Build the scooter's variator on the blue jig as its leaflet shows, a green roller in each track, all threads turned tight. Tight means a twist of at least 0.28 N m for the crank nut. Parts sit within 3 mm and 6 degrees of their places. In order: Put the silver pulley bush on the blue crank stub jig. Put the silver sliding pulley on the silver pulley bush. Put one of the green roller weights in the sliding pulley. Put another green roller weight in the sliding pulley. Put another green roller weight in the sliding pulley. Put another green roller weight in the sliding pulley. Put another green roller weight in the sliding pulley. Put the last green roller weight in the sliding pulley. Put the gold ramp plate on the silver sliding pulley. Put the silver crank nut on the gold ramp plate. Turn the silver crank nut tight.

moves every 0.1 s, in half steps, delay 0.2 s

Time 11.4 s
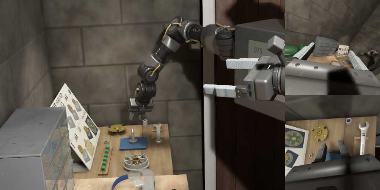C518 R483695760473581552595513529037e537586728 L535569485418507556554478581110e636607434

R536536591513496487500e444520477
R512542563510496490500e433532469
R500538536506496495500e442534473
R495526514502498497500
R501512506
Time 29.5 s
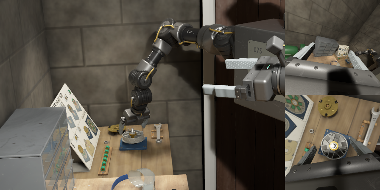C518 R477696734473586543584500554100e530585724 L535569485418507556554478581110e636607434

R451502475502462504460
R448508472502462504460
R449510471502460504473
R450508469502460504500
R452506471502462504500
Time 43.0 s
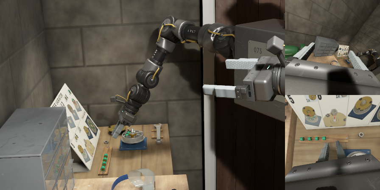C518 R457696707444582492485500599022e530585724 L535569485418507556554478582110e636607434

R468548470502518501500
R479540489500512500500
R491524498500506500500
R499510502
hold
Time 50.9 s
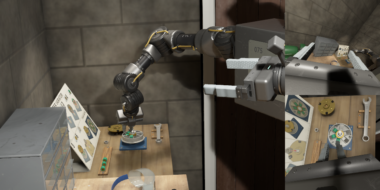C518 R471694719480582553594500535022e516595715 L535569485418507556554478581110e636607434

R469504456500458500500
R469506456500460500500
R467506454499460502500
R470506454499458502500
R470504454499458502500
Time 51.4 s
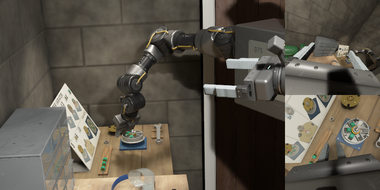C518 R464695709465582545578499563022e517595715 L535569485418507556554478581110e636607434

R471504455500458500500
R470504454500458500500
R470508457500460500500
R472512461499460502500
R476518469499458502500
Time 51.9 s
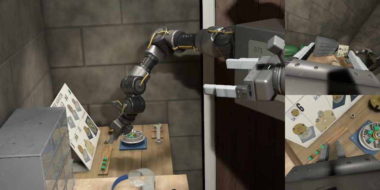C518 R456697696451582528548499588022e518595716 L535569485418507556554478581110e636607434

R480526474498458499500
R480530480498458499500
R483534487499462502500
R486532492499468502500
R492524497500480500500
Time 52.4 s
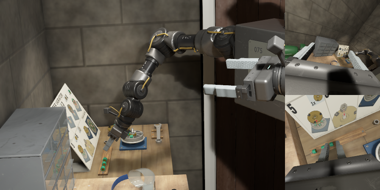C518 R450702689445583510518500598022e518597716 L535569485418507556554478581110e636607434

R498510499500490500500
hold
R502500501
hold
hold
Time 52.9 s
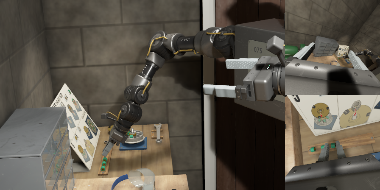C518 R448706688443582501502500600022e517599715 L535569485418507556554478581110e636607434

hold
R494510498500508500500
R491520498500514500500
R492526497
R496522499500504500477e484510485
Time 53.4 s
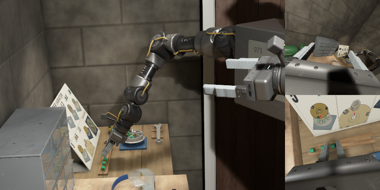C518 R448708688443582503505500600022e517600714 L535569485418507556554478581110e636607434

Re489502491
R497504500
hold
hold
hold
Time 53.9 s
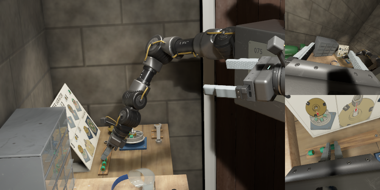C518 R447711688443582505508500600012e514602712 L535569485418507556554478581110e636608434

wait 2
R499470502500504500500
R500438503500510500500
R507410510500516500500
R518408519500520500500
R537428544500522500500
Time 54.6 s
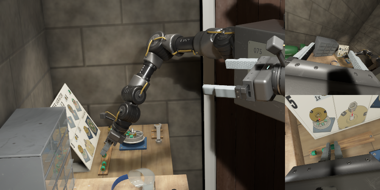C518 R447704688444582507513500599012e515599714 L535569485418507556554478581110e636608434

R556458566500524500500
R567486580501522498500
R570498582500520500500
R573500582500520500500
R575500583500520500500
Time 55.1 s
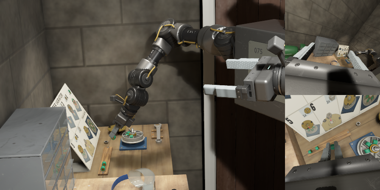C518 R460691704446582519533500595012e528586723 L535569485418507556554478581110e636608434

R575498580500520500500
R572502581500520500500
R567510574500520500500
R557522567500520500500
R535530542501514498500
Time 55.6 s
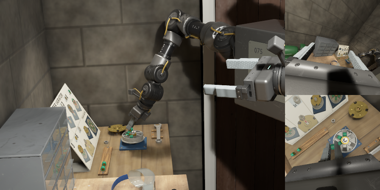C518 R479692724450582528549500587012e537578727 L535569485418507556554478581110e636607434

R514532518501510498500
R503524502
R500512500
R503504500
hold
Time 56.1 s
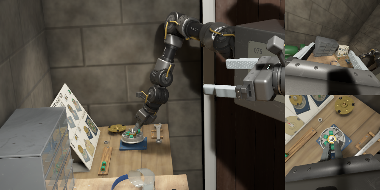C518 R483698730453582532556499583012e535581726 L535569485418507556554478581110e636607434

hold
R500500500
hold
hold
hold
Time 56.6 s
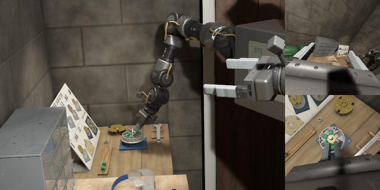C518 R483698730453582532555499583012e535581726 L535569485418507556554478581110e636607434

R498506496499510502500
R495514494499518502500
R495520494500514500500
R495520496
R498512499
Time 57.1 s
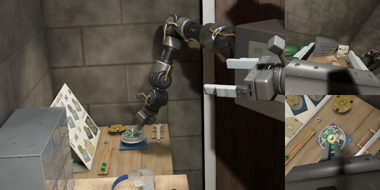C518 R483700729455582535562500579012e532584725 L535569485418507556554478582110e636607434

hold
R501500498
hold
hold
hold
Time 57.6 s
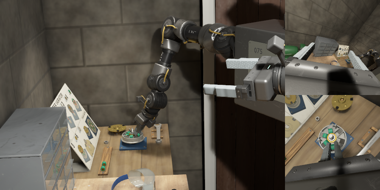C518 R483702729456582535562500578012e531585725 L535569485418507556554478581110e636607434

R500500500500502500510
hold
R498482499500496500500
R496450495500490500500
R482440474500482500500
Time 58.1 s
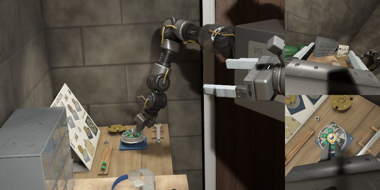C518 R483702729456582536563500578021e531585725 L535569485418507556554478581110e636607434

R460466437500476500500
R441494406498470499500
R431508393498468499500
R429510395500468500500
R434510396500468500500
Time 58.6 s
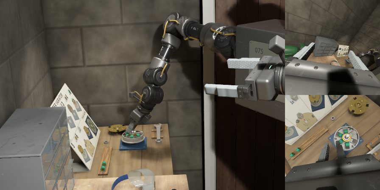C518 R472694713450583525544500590022e532583725 L535569485418507556554478582110e636607434

R437508398500470500500
R437508396500470500500
R438518404500470500500
R438534414500468500500e451540462
R450546441499470502500
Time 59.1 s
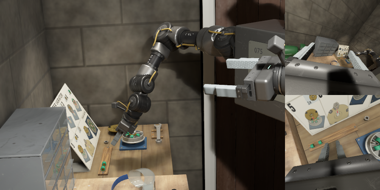C518 R457696690445583512521499598022e523592720 L535569485418507556554478582110e636607434

R466546469499478502500
R486536492500488500500
R497518500500494500500
hold
hold
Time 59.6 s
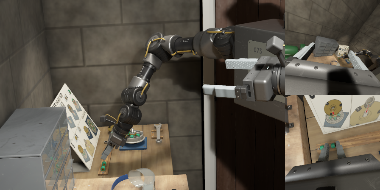C518 R448706679444583502503500600022e514600712 L535569485418507556554478582110e636607434

hold
R498500499
hold
R498502499
R497510498500494500500
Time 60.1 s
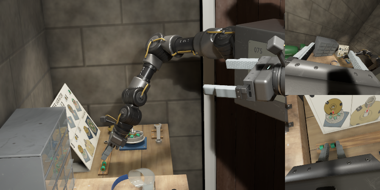C518 R448707679444583501502500600022e514601712 L535569485418507556554478581110e636607434

R491520495500488500500
R492524497500490500500
R496520499500494500477
R500514500
R500506500500500500500
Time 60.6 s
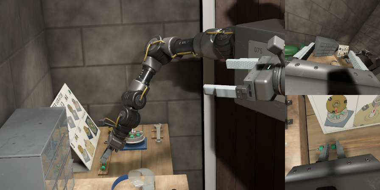C518 R447710678444583498496500600022e513603711 L535569485418507556554478581110e636607434

hold
hold
hold
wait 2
R500470500500498500500
R502436501500494500500
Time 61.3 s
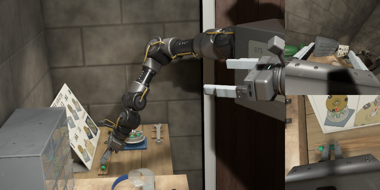C518 R446711678444583498496500600012e512604710 L535569485418507556554478581110e636607434

R505406509500490500500
R517406523498488499500
R535430550498488499500
R548464575500488500500
R557490590500488500500
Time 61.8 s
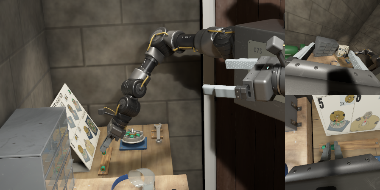C518 R449694681444583494489500599012e522591719 L535569485418507556554478581110e636607434

R558498595500488500500
R561500595500488500500e550462526
R562500593499488502500e547466521
R560498592499488502500e542472517
R561500595500488500500
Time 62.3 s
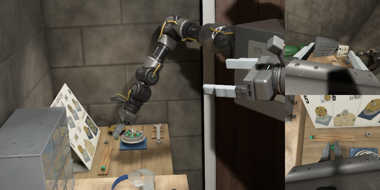C518 R463691703445583488479500598012e535581727 L535569485418507556554478581110e636607434

R559500594500488500500
R560502592500490500500
R557508587500490500500
R550518576500488500500
R532528547500490500500
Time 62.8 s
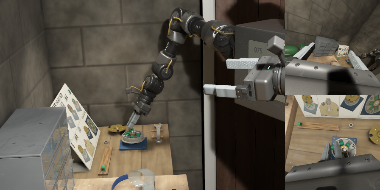C518 R478691727446583483469500595012e541577729 L535569485418507556554478581110e636607434

R513532523500494500500
R502526504
R500516500
Re489506494
hold
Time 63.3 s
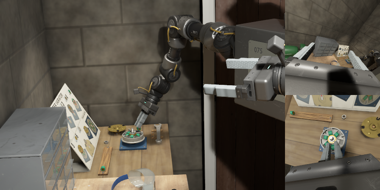C518 R484697735448583479464500593012e537583727 L535569485418507556554478582110e636607434

hold
hold
hold
R499510502500494500500
R499518502500490500500
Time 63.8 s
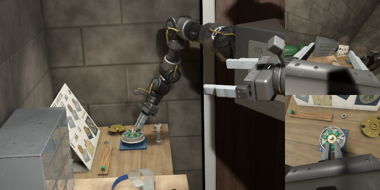C518 R484698735447583479464500593012e536583727 L535569485418507556554478581110e636607434

R498522499
R500518497
R500512500
R502506501
hold
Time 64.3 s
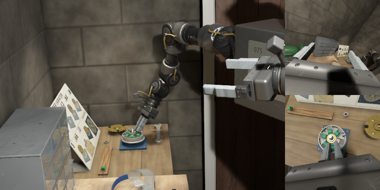C518 R483702735449583477460500592012e532589725 L535569485418507556554478582110e636607434

hold
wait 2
R500502500500500500510
hold
R500496500
R500470500500504500500
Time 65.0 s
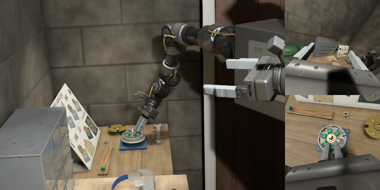C518 R484702735448582477460500592012e531589725 L535569485418507556554478581110e636607434

R496442492500506500500e541432516
R481446460500510500500
R464474422500514500500
R451496399500516500500
R449504400501514498500
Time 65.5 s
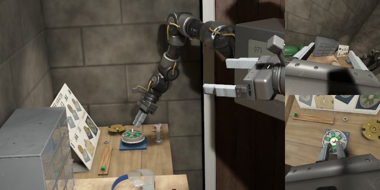C518 R480694728446582481466500594022e537578727 L536569485418507556554478581110e636607434

R449508400500514497500
R450508398498516499500
R453506398500516500500
R453504401500516500500
R451506397500516500500
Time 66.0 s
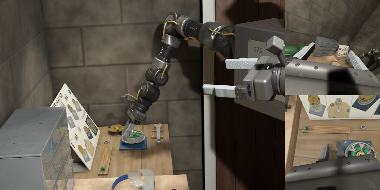C518 R467695703445583488479500598022e532582725 L535569485418507556554478582110e636607434

R451506399500516500500
R450506398500516500500
R452510402501516498500
R454524416501516498500
R456540433500516500500
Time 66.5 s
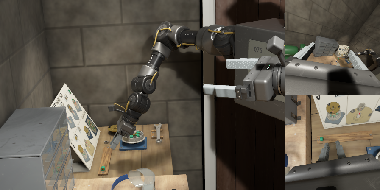C518 R456697680444583495491500600022e523591720 L535569485418507556554478582110e636607434

R467546462500512500500
R479542484500508500500
R493524500
R499512502500502500500
hold
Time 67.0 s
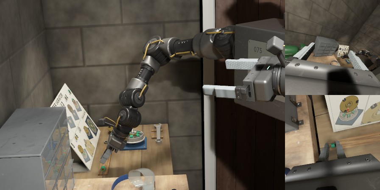C518 R448706668444583501502500600022e512603709 L535569485418507556554478582110e636607434

hold
hold
hold
hold
R497510498500502500500
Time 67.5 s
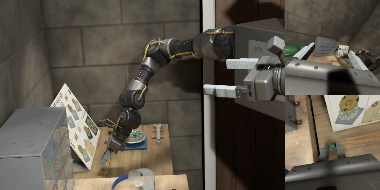C518 R448707668444583501502500600022e511604708 L535569485418507556554478581110e636607434

R492520494500504500500
R492524494
R494520498
hold
hold
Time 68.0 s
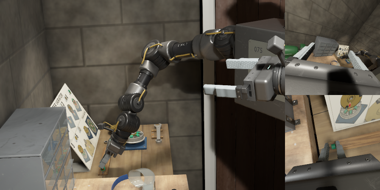C518 R446710668445583502504500600022e510607706 L535569485418507556554478581110e637607434

R502500501
R500500500500500500477
R500502500
hold
hold
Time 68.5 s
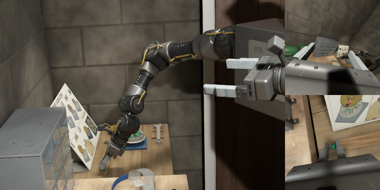C518 R446711668445583502504500600020e509608706 L535569485418507556554478581110e636607434

hold
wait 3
R502470501500510500500
R502438504500524500500
R500416507500534500500e492462504
R505420514500540500500
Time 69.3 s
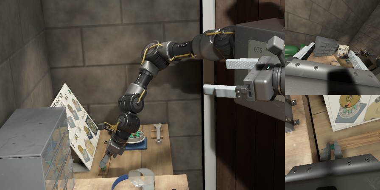C518 R447706668445583506511500599012e510605707 L535569485418507556554478581110e636607434

R510432530502542501500
R516452548502542501500
R523474568501542498500
R530488582501544498500
R534496590500544500500
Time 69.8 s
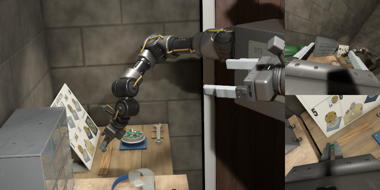C518 R450692677450583524544500590012e509599708 L535569484418507556554478581110e636607434

R537498589502542501500
R539500591500542500500
R538500588501542498500
R538500588501542498500
R537498587502542501500
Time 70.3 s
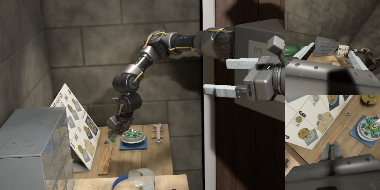C518 R459691699462583541573500568012e514596713 L535569485418507556554478581110e636607434

R538500588500542500500
R538500588500542500500
R538500585500542500500
R540498586500542500500
R539498583501542498500
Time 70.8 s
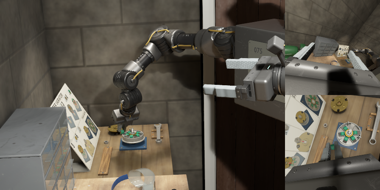C518 R469691721479583552593500537012e518594716 L535569485418507556554478581110e636607434

R539500583501542498500
R537508577500542500500
R533518566502540501500
R521528539502532501500
R511532519500524500500
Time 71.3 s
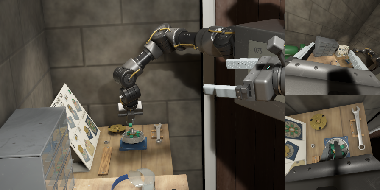C518 R477692739497583556600500505012e520593718 L535569485418507556554478581110e636607434

R502526504500514500500
R502514501500508500500
hold
R503500500
hold
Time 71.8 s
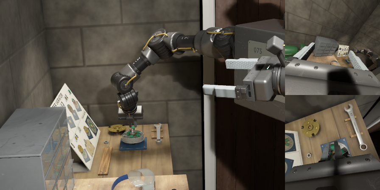C518 R479698743506583556599500490012e516597715 L535569485418507556554478581110e636607434

R500500500
hold
hold
hold
R504506498500512500500
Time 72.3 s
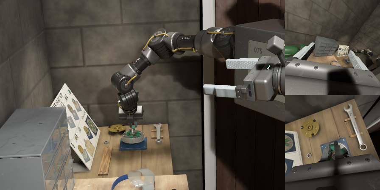C518 R479698743506583556599500490012e517597715 L535569485418507556554478581110e636607434

R507512498500522500500
R505520496501520498500
R501520498
R501514498
hold
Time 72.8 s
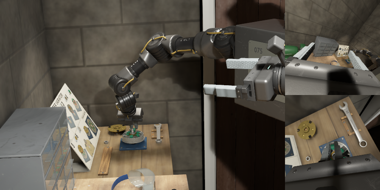C518 R480701742512582555598500479012e514600712 L535569485418507556554478582110e636607434

hold
R502500501
hold
hold
hold
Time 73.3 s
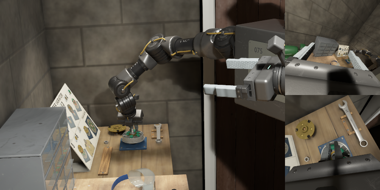C518 R480702742512582555598500479012e513602711 L535569485418507556554478581110e636607434

R500500500500500500510
hold
R500482500500496500500
R496450502500488500500
R480444523502478501540
R456468557502470501540
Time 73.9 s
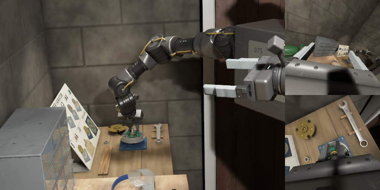C518 R480700742511582556598500480022e515599713 L535569485418507556554478581110e636607434

R436498582503464500540
R425514594503460500540
R426524589504458501540
R434534585504458501530e481536478
R451540563503464502500
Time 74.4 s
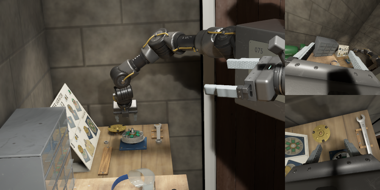C518 R469695756498582558600500505080e516598715 L535569485418507556554478581110e636607434

R471538538503472502500
R488532519503484502500
R495520509502492501500
hold
R499502502500498500500
